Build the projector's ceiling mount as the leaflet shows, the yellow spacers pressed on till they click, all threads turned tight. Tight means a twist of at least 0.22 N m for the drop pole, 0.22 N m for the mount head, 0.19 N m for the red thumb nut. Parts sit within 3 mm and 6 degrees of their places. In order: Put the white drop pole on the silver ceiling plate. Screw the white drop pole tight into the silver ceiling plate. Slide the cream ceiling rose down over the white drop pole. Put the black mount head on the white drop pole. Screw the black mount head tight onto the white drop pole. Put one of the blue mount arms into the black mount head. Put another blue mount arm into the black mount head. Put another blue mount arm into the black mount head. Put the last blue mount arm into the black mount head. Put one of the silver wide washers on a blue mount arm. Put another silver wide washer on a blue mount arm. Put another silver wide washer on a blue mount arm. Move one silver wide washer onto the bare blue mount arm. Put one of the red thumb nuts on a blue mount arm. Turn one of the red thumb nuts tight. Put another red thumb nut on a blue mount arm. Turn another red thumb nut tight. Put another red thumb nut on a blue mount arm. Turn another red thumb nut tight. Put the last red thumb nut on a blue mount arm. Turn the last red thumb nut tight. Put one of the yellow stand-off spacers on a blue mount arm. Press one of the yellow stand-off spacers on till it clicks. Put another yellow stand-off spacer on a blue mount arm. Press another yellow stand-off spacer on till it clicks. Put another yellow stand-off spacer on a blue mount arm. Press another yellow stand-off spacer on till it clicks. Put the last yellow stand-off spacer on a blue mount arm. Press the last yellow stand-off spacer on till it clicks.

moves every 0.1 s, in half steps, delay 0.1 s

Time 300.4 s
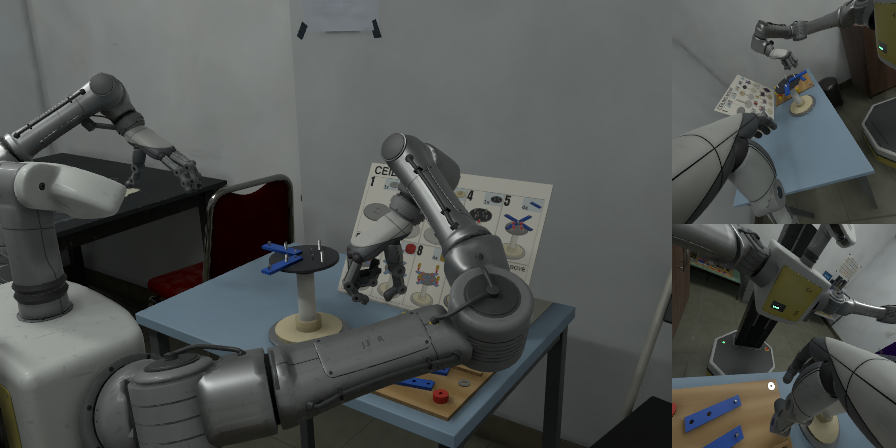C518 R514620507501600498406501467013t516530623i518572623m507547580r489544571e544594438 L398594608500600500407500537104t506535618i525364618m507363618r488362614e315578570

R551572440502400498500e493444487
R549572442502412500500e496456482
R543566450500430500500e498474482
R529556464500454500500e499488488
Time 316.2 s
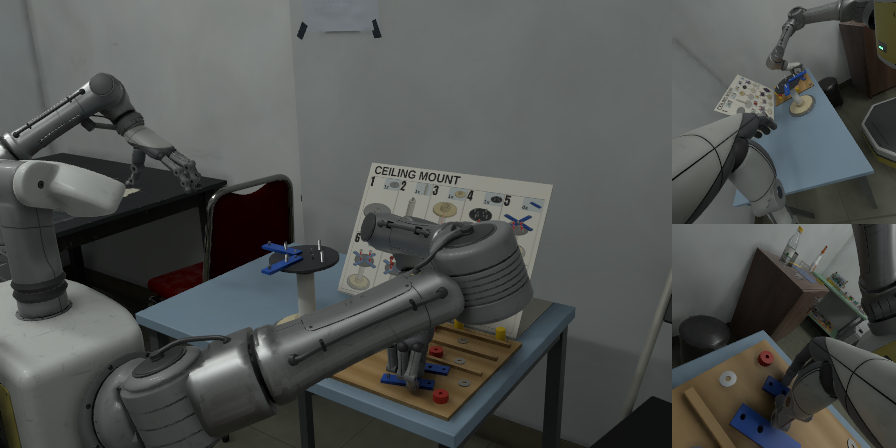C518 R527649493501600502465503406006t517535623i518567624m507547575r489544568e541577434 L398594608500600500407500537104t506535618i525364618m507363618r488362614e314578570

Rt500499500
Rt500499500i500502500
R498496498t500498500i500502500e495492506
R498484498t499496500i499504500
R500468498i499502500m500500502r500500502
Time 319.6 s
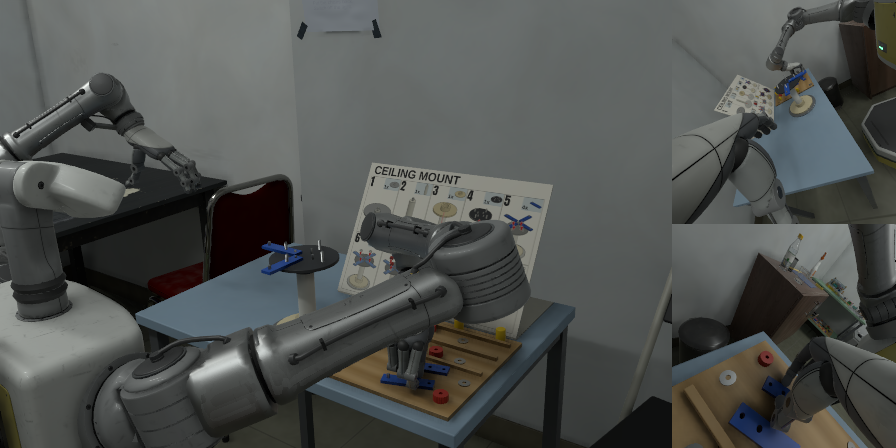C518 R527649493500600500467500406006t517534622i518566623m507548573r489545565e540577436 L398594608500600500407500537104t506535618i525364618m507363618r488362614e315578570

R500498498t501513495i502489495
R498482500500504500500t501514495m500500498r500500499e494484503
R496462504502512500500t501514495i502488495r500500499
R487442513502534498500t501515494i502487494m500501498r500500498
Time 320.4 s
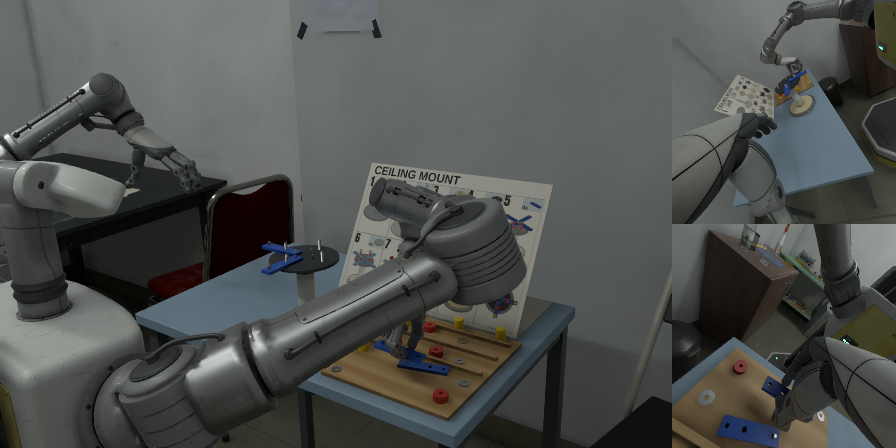C518 R523635497502600502434502425007t517535622i518566624m507549569r489546561e538569434 L398594608500600500407500537104t506535618i525364618m507363618r488362614e314578570

R471438530505602494500t502515494e487458461
R471442530505602494500t501515494e486458455
R473444532503602494500t501515494e482456454
R473448532501602494500t501515494e478454458
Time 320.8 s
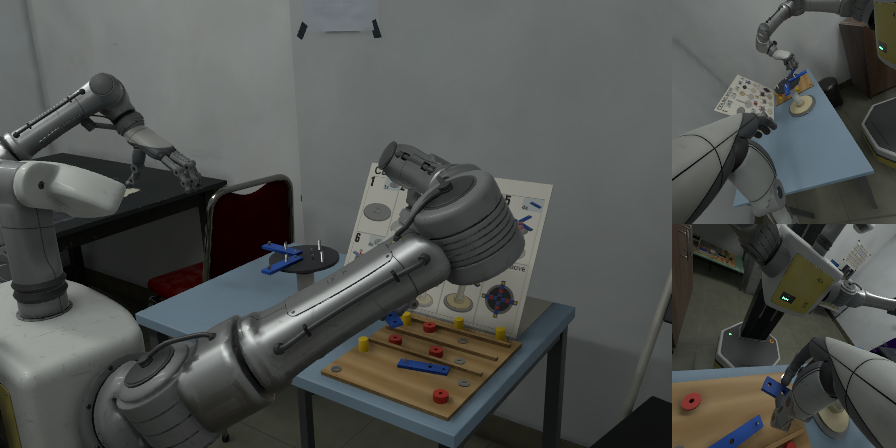C518 R517622504508600500401508487006t517535622i519567624m507549568r489547561e535559426 L398594608500600500407500537104t506535618i525364618m507363618r488362614e314578570

R471450534501602494500t502515494e469446461
R471452536501600494500t502515495e460440470
R469454537499602494500t502515495e449430481
R468458539497602494500t502515494e436420496
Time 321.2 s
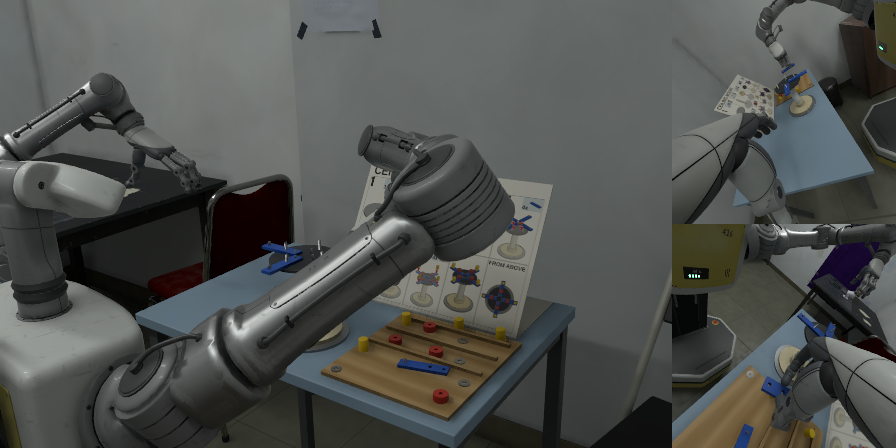C518 R512612512511599492418513555006t517535622i519567624m507549568r489547561e528548418 L398594608500600500407500537104t506535618i525364618m507363618r488362614e315578570

R466460543497602494500t502515494e419412513
R464464545496600496500t502515494e411416530
R462468549494600497500t502514494e414430545
R457476554494602497500t502514494e420446561
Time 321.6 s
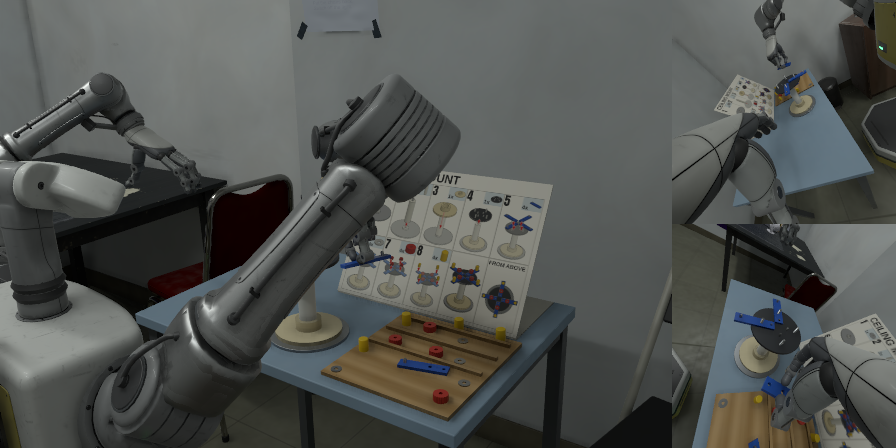C518 R505604520504598482475519595006t517535622i519567624m507549568r489547561e513531420 L398594608500600500407500537104t506535618i525364618m507363618r488362614e315578570

R455486560494600497500t502515494e417456579
R452496562496588500500t502514495e424470586
R455502556496574500500t502514495e428480584
R466510541498550500500t502514494
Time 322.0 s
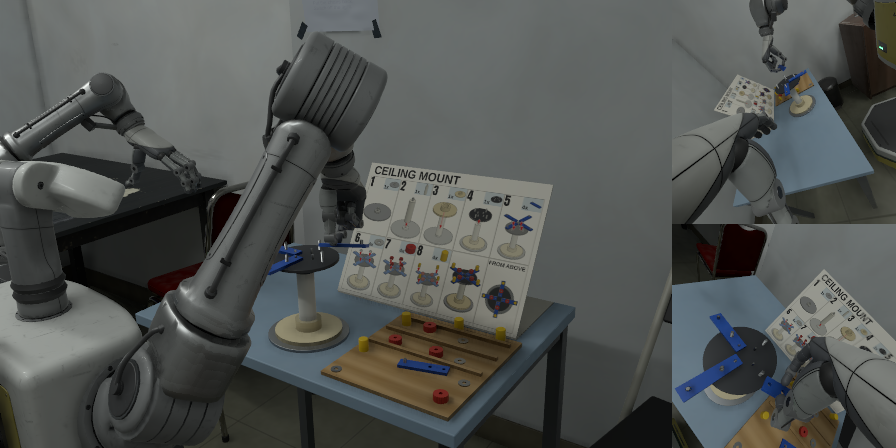C518 R495601533489597478541524588006t517535622i519567624m507549568r489547561e496522435 L398594608500600500407500537104t506535618i525364618m507363618r488362614e315578570

R478514526500528500500t502515494
R489510511500512500500
hold
hold
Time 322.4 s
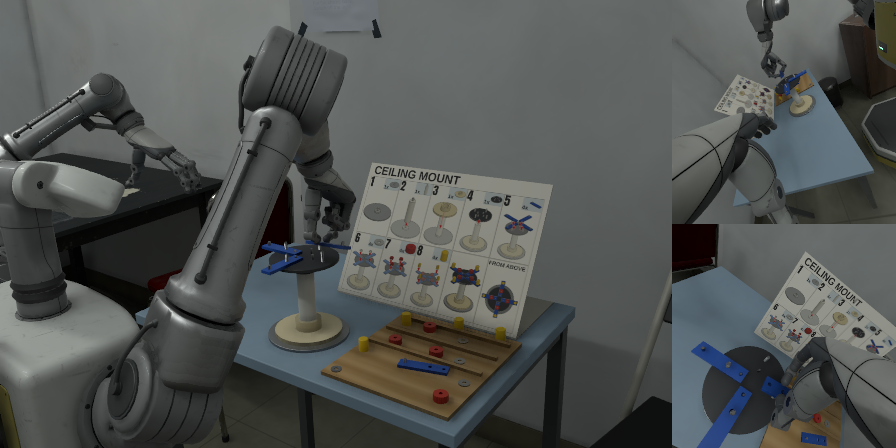C518 R490603540484597480562526574006t517535622i519567624m507549568r489547561e488520445 L398594608500600500407500537104t506535618i525364618m507363618r488362614e315578570

R500498496
hold
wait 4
R500500496504502500500
R501504494508504501500e507500495
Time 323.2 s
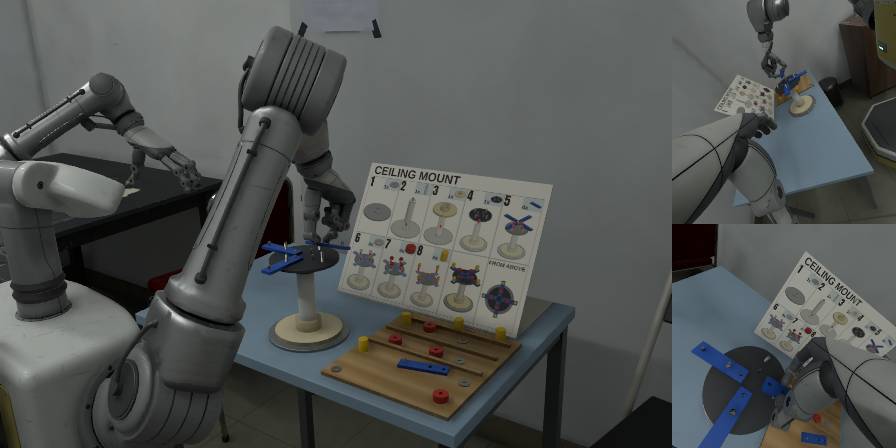C518 R490603540484597480562525574006t517535622i519567624m507549568r489547561e488520444 L398594608500600500407500537104t506535618i525364618m507363618r488362614e315578570

R501506492510506501500e513502491
R503506494510506501500e513504491
R500504496508506501500
R500504496
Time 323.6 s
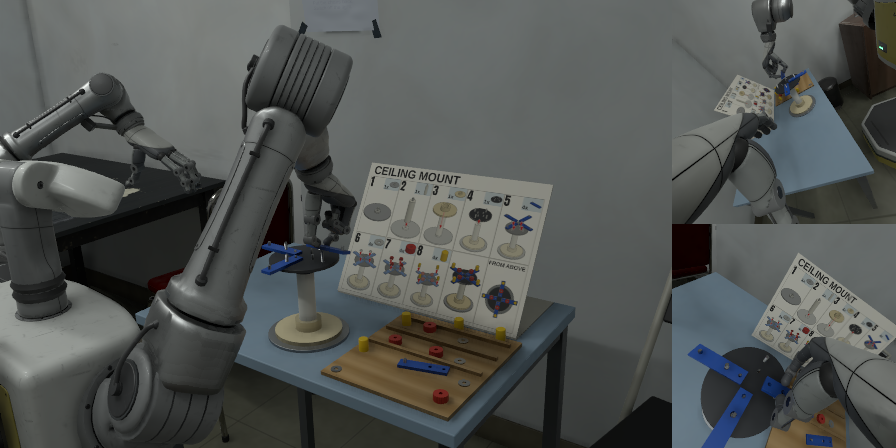C518 R490605539483598487565521573006t517535622i519567624m507549568r489547561e490520442 L398594608500600500407500537104t506535618i525364618m507363618r488362614e315578570

hold
R500502496
R498500496e512506503
R498500496e518508502
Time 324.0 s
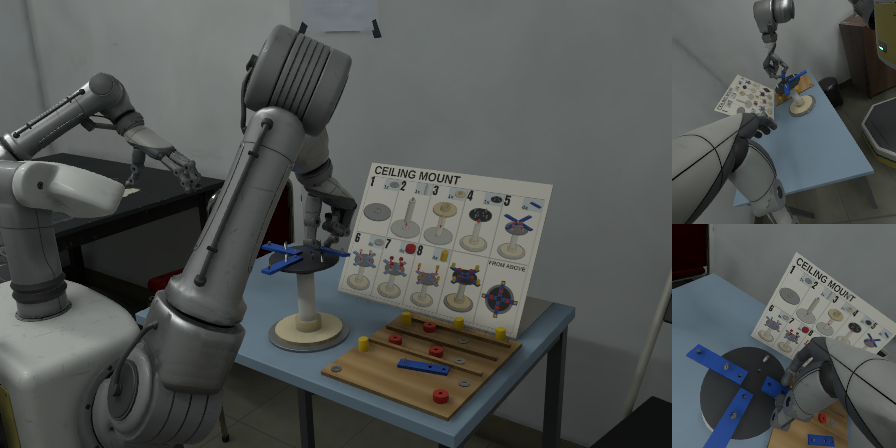C518 R489605539483598488565520573006t517535622i519567624m507549568r489547561e490520441 L398594608500600500407500537104t506535618i525364618m507363618r488362614e315578570

R499500494502500500500e516508499
R497502494504500498500e512506497
R497500494511500493500e509502491
R499498494517500485500e505498484
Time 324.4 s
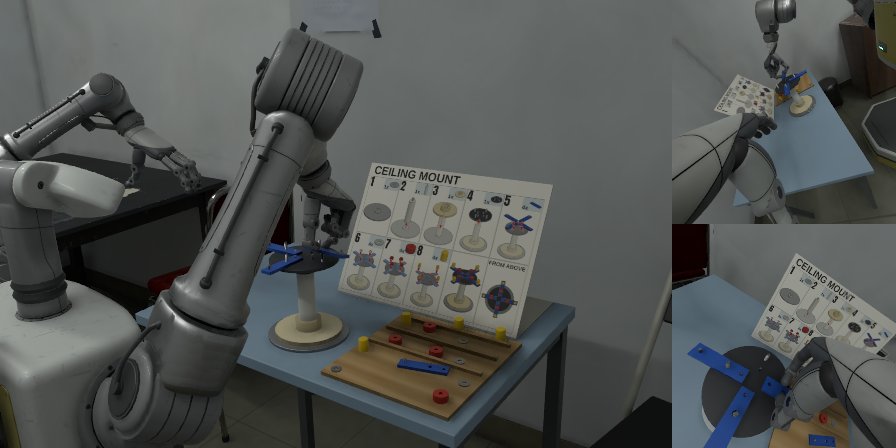C518 R489606539484598490566518573006t517535622i519567624m507549568r489547561e492521440 L398594608500600500407500537104t506535618i525364618m507363618r488362614e315578570

R499500494522500482500e508500483
R497502492522500482500e515504485
R497504494519500486500e523510490
R496508496513500491500
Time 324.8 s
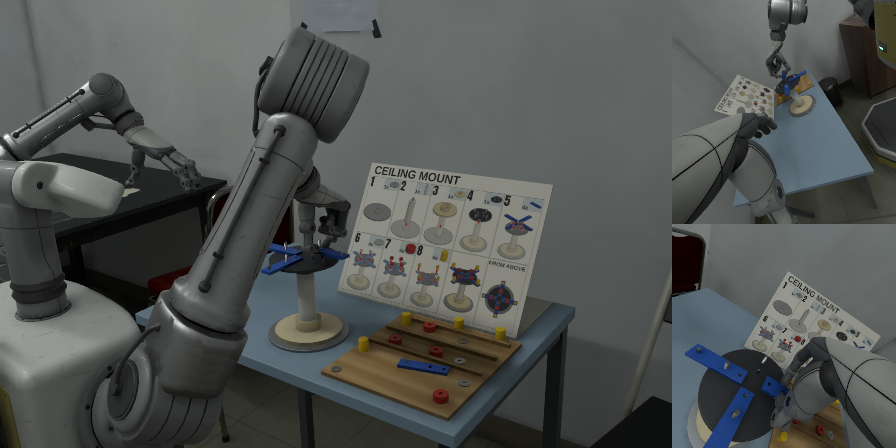C518 R489606539498600506567497575006t517535622i519567624m507549568r489547561e495521436 L398594608500600500407500537104t506535618i525364618m507363618r488362614e315578570

R498510496e524514504
R500508496e526518506
R502508496e521516508
R500510498
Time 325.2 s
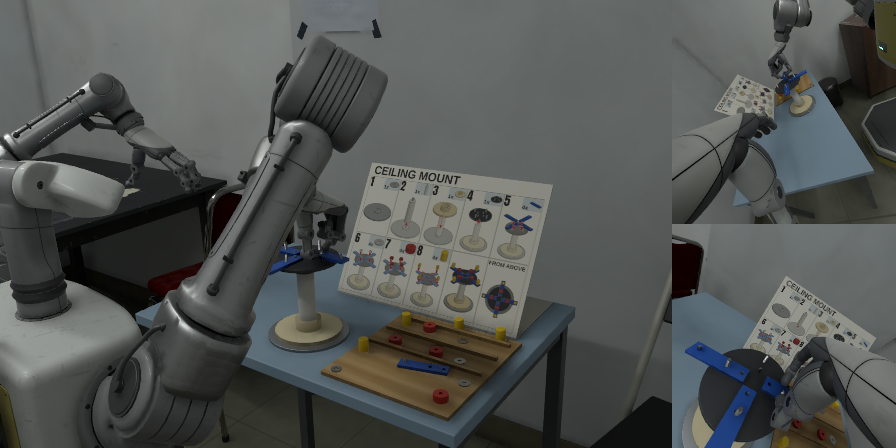C518 R489608539499600508567494574006t517535622i519567624m507549568r489547561e499523436 L398594608500600500407500537104t506535618i525364618m507363618r488362614e315578570

R498508498
R498510498
R500508496
hold
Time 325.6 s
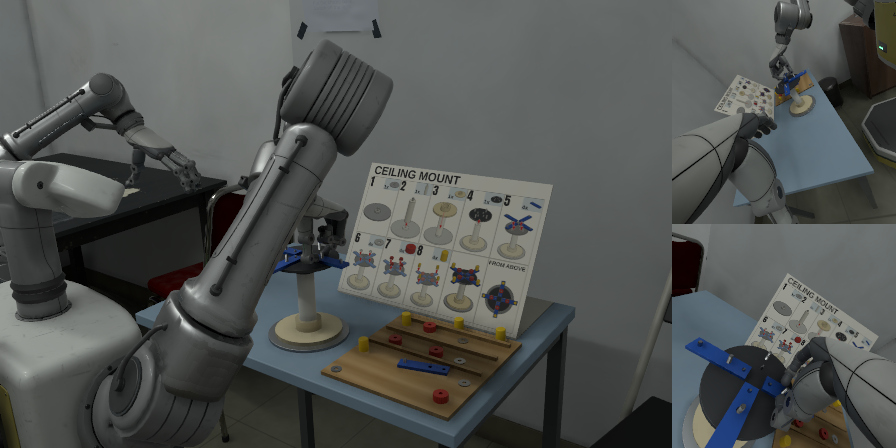C518 R489611539499600508567494574006t517535622i519567624m507549568r489547561e500524437 L398594608500600500407500537104t506535618i525364618m507363618r488362614e315578570

hold
R500500498t502511496i501489495
R500498498t501504499i500496499
Rt500499500i500501500
hold
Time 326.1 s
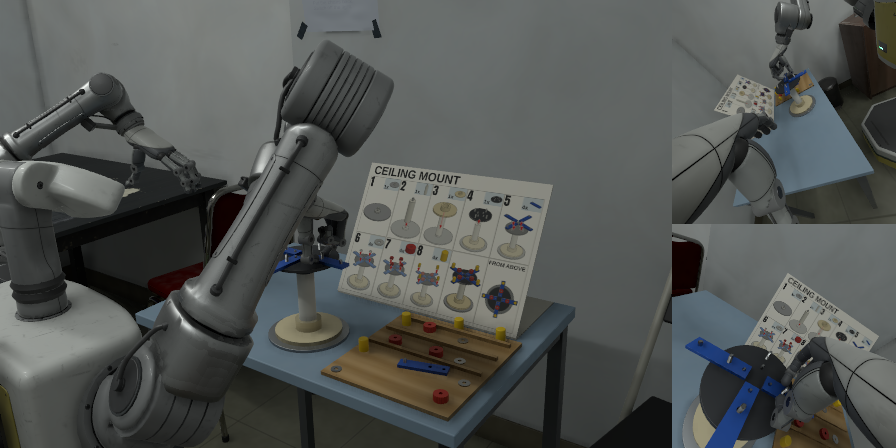C518 R489611539499600508567494574006t517535622i519567624m507549568r489547561e500525437 L398594608500600500407500537104t506535618i525364618m507363618r488362614e315578570

Rt500499500i500502500
R500498496t500498500i500502500
Rt499496500i499504500m500499504r500499503
Rm500498507r500499506
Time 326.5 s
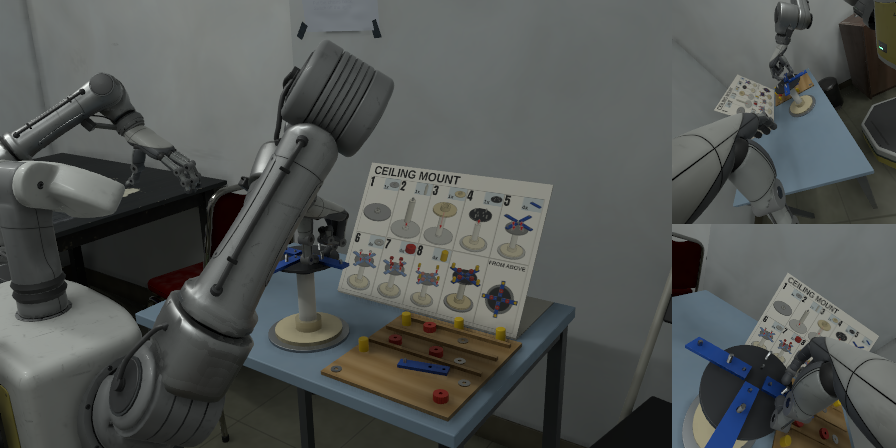C518 R489611539499600508567495574009t517534622i519569624m507549568r489546561e500525437 L398594608500600500407500537104t506535618i525364618m507363618r488362614e315578570

Rm500498508r500499506
Rm499500507r500499506
Rr500498504
Rm500501503r500499503
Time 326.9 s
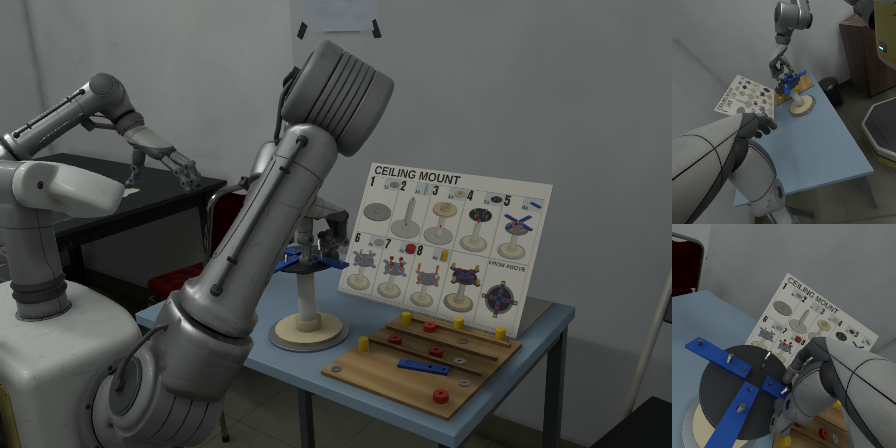C518 R489611539499600508567495574012t516531622i518572624m507547578r489545569e500525437 L398594608500600500407500537104t506535618i525364618m507363618r488362614e315578570

Rr500499502
R500496498m500500501
hold
hold
hold
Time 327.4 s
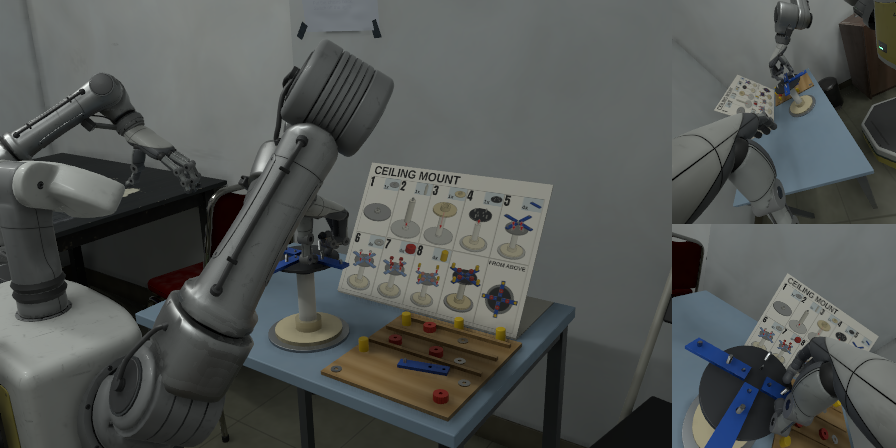C518 R489610539499600508567495574013t516531622i518572624m507547580r489543571e500524437 L398594608500600500407500537104t506535618i525364618m507363618r488362614e315578570

R502484496
R507468493t500501500i500498500
R524464476t500503499i500496498
R548474458t500501500i500498500e523504446
R574492440500498500500
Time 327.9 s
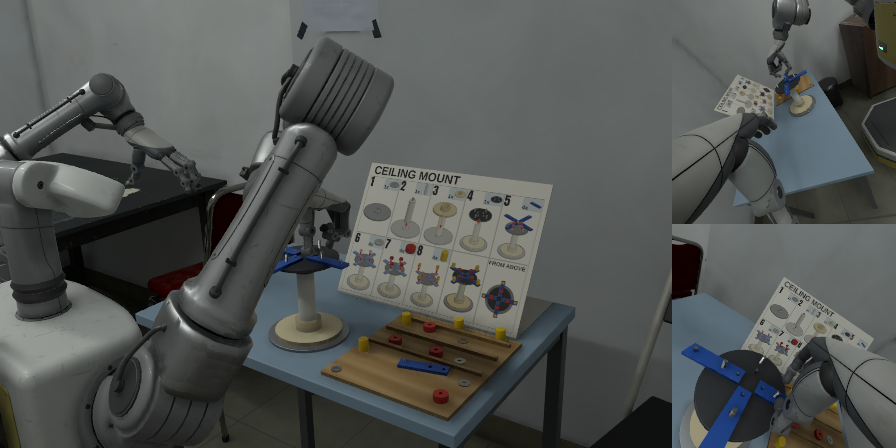C518 R491606537499600508567494574011t517532622i518570624m507547580r489543571e501524433 L397594608500600500407500537104t506535618i525364618m507363618r488362614e315578570

R587508429500494498500e573546418
R591532428500484496500e588564415
R586552431499474494500
R576570436499466494500
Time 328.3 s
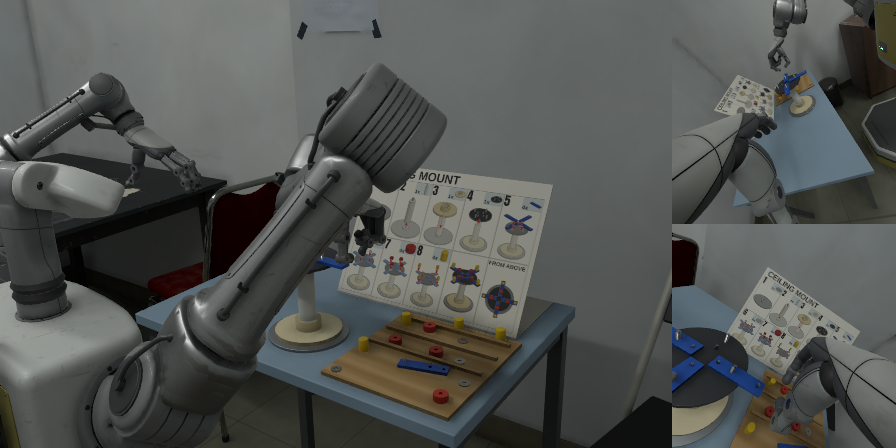C518 R508607524500600509562493578011t517532622i518570624m507547580r489543571e514532416 L398594608500600500407500537104t506535618i525364618m507363618r488362614e315578570

R570580440499464494500e573594428
R565588443499472494500
R563592447500482496500
R554588455500492498500
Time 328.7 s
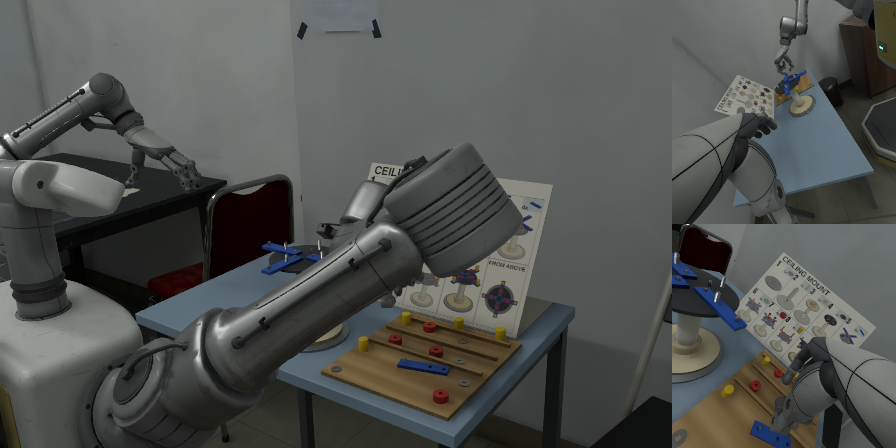C518 R523623512503600508542492590011t517532622i518570624m507547580r489543571e528549400 L398594608500600500407500537104t506535618i525364618m507363618r488362614e314578570

R544578462e531570469
R530562475
R517544485
R507522493
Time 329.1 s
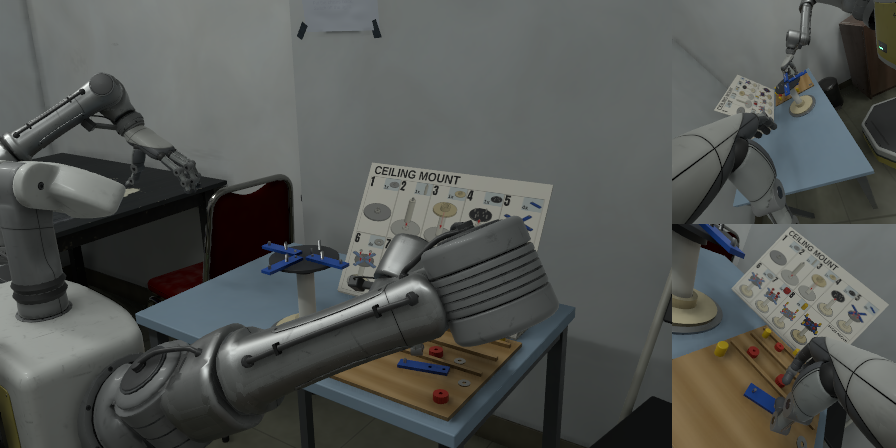C518 R532640504503600508539492592011t517532622i518570624m507547580r489543571e534563393 L398594608500600500407500537104t506535618i525364618m507363618r488362614e315578570

hold
hold
hold
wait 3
R502512498498500502500
